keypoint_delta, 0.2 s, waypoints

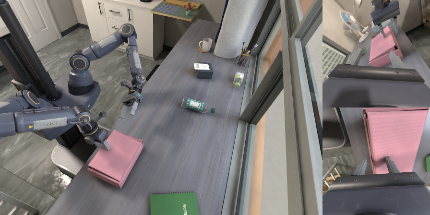R -261 797 439, 21 97 -9, 89 -23 -39, 55. L -153 733 591, -20 23 -95, -68 67 31, 80. Base. Camera 891, 3 75 66, 100 -4 0

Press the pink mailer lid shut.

R502514499495498501488505504 L500500500 B500500500
